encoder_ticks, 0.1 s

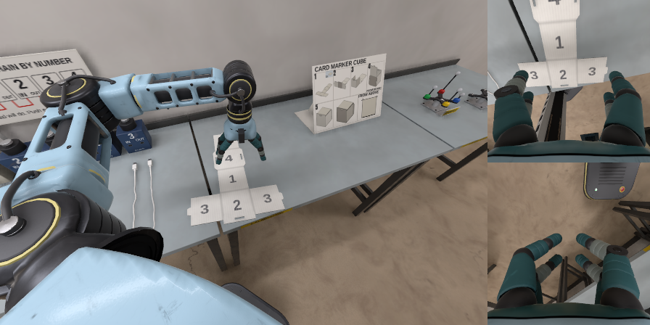R joints 31 139 -31 137 -53 68 103, 276 -380 256, 0 0 -100, 0 100 0, 19, tips 19 -17 131, 19 18 130, -19 18 130, -19 -18 130. L joints 91 60 -87 114 -88 93 0, 435 232 196, 0 -1 -100, 59 -81 0, 112, tips 19 66 131, 19 -66 131, -19 -66 131, -19 66 131. Torso joints 704. Base. Head 30 50. Camera 119 38 600, 56 32 -77, 50 -87 0
2400,3634,1696,3612,1443,2821,3225,19,19,-17,131,19,18,130,-19,18,130,-19,-18,130,3085,2734,1060,3341,1052,3111,2043,112,19,66,131,19,-66,131,-19,-66,131,-19,66,131,704,0,0,2048,2389,2617

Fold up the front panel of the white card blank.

2399,3634,1697,3612,1442,2821,3226,23,19,-19,131,19,20,131,-19,20,131,-19,-20,131,3013,2786,1021,3332,977,3027,2027,112,19,66,131,19,-66,131,-19,-66,131,-19,66,131,704,0,0,2048,2388,2617
